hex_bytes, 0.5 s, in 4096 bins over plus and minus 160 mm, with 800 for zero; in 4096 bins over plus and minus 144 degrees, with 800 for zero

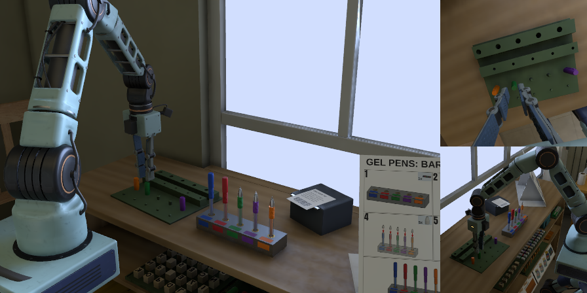R -221 566 1346, 1 100 0, 74 0 -67, 24. Camera 644, 0 34 94, 100 1 0

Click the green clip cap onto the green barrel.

80280E968800800800D40
